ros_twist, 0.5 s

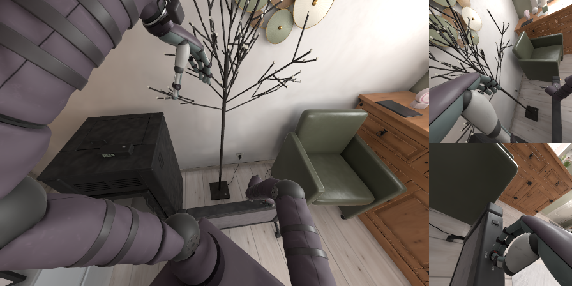R 594 33 487, 0 0 -100, 42 -91 0, 3, tips 15 32 139, 21 50 140, 4 50 140, -13 44 136, -27 47 121. L 332 361 1300, 0 0 -100, -100 0 0, 114, tips 15 24 137, 21 -109 141, 4 -109 140, -13 -110 136, -28 -111 118. Camera 47 63 1478, 56 43 -71, 61 -79 0

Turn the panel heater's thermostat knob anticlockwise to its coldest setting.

right_twist: {linear: {x: -0.005, y: 0.002, z: -0.002}, angular: {x: -0.01, y: 0.01, z: 1.17}}
right_gripper: {position: 0.000}
right_thumb: {thumb_x: 0.000, thumb_y: 0.000, thumb_z: 0.000}
right_index: {index_x: 0.000, index_y: 0.000, index_z: 0.000}
right_middle: {middle_x: 0.000, middle_y: 0.000, middle_z: 0.000}
right_ring: {ring_x: 0.000, ring_y: 0.000, ring_z: 0.000}
right_little: {little_x: 0.000, little_y: 0.000, little_z: 0.000}
left_twist: {linear: {x: 0.000, y: 0.000, z: 0.000}, angular: {x: 0.00, y: 0.00, z: 0.00}}
left_gripper: {position: 0.114}
left_thumb: {thumb_x: 0.000, thumb_y: 0.000, thumb_z: 0.000}
left_index: {index_x: 0.000, index_y: 0.000, index_z: 0.000}
left_middle: {middle_x: 0.000, middle_y: 0.000, middle_z: 0.000}
left_ring: {ring_x: 0.000, ring_y: 0.000, ring_z: 0.000}
left_little: {little_x: 0.000, little_y: 0.000, little_z: 0.000}
